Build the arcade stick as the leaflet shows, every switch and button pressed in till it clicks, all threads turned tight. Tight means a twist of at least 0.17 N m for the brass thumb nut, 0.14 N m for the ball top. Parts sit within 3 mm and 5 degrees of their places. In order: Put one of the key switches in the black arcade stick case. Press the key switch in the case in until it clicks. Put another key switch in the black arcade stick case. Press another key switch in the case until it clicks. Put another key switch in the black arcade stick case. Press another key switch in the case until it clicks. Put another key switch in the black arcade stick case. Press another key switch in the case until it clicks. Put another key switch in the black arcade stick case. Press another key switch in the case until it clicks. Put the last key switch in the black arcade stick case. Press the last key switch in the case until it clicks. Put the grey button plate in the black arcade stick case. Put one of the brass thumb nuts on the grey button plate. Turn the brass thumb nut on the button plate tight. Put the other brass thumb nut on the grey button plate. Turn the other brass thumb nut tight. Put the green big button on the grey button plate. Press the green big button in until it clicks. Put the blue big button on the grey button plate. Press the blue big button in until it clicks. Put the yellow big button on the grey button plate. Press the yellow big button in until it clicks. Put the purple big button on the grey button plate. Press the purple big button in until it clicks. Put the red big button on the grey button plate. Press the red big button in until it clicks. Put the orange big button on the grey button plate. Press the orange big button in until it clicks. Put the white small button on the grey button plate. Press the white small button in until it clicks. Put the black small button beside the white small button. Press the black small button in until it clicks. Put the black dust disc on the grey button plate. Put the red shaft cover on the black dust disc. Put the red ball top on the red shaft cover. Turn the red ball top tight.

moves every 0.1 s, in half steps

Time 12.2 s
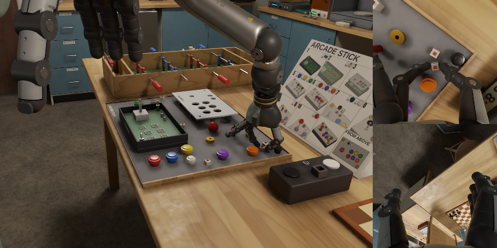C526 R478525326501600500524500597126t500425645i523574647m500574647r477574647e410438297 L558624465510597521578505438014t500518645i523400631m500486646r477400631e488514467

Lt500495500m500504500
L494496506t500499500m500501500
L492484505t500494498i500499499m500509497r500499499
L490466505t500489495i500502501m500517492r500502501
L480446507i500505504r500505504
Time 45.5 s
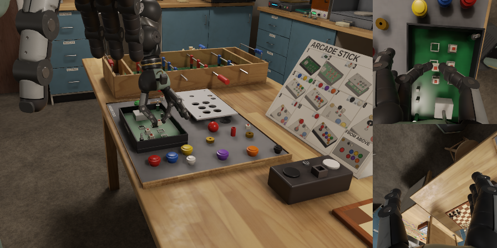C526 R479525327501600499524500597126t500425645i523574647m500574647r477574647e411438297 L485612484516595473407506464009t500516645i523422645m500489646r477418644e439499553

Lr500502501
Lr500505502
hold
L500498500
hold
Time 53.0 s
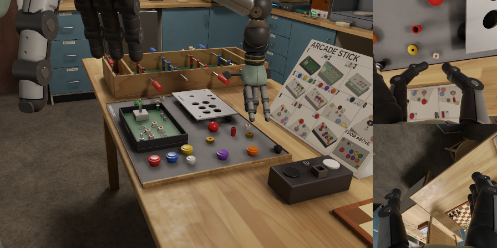C526 R479525327501600499524500597126t500425645i523574647m500574647r477574647e410438297 L554611500500600496489504599024t500522645i523398629m500480646r477398629e486506503

hold
L494516498
L494534498
L496542500
L496540500
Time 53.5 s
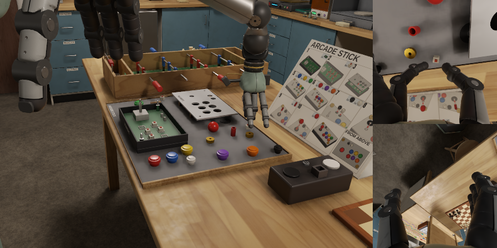C526 R479525327501600499524500597126t500425645i523574647m500574647r477574647e410438297 L553618500500600496489504599024t500522645i523398629m500480646r477398629e486511498

L496534500
L496524500
hold
L494500500
hold
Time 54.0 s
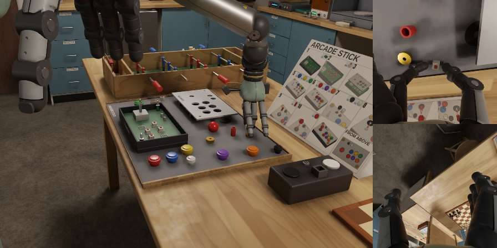C526 R479525326501600499524500597126t500425645i523574647m500574647r477574647e410438297 L553624500500600496489504599024t500522645i523398629m500480646r477398629e486517491

hold
hold
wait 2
L492494499
hold
hold
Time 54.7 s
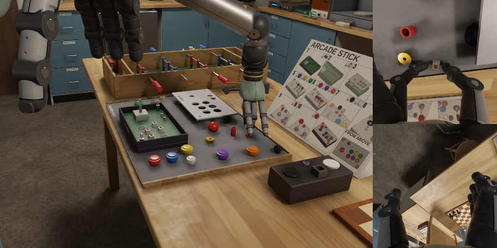C526 R479525326501600499524500597126t500425645i523574647m500574647r477574647e410438297 L553623500500600496489504599024t500522645i523398629m500480646r477398629e486516492

hold
hold
L494498500t500497500m500503500
L494500500t500495500m500504500
Lm500504500
Lt500495500m500505500
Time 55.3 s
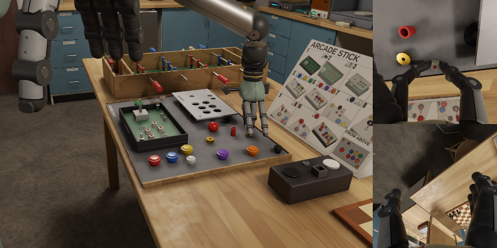C526 R479525326501600499524500597126t500425645i523574647m500574647r477574647e410438297 L553624500500600496489504599017t500519645i523398629m500484646r477398629e486517491

Lt500495500m500504500
Lt500495500m500505500
Lt500495500m500505500
L492496498t500497499m500505498
L492482498t500491496i500502502m500513494r500504503
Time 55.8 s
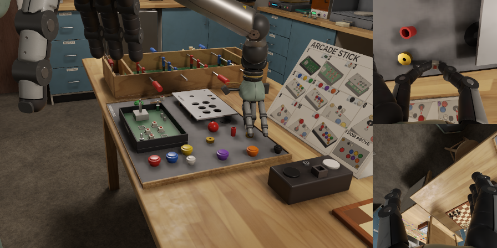C526 R479525326501600499524500597126t500425645i523574647m500574647r477574647e410438297 L553623500500600496489504599010t500515645i523398629m500487647r477398630e486516491

L488466501t500486493i500505504m500521489r500506505
L470448500500498502500t500485492i500506505m500522488r500506505
L450438495498502504500t500485493i500506505m500523488r500506505
L428450491498522502500i500506505m500523489r500506505e464468600
L409474488498546502500i500507505r500507505
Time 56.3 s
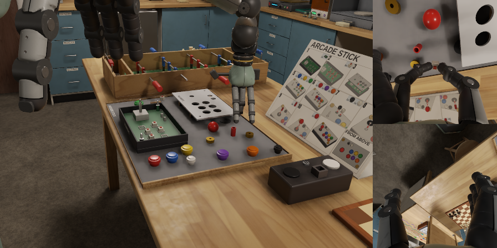C526 R478525327501600499524500597126t500425645i523574647m500574647r477574647e410438297 L542611499499600496500504600008t500514644i523406636m500488646r477406637e480505515

L395490485498552502500i500507504r500507504
L391498483498550502500i500507504r500504503
L387500483498548502500i500507504r500505503
L387500485498548502500i500506504r500506503
L391498487498546502500i500506503r500502501
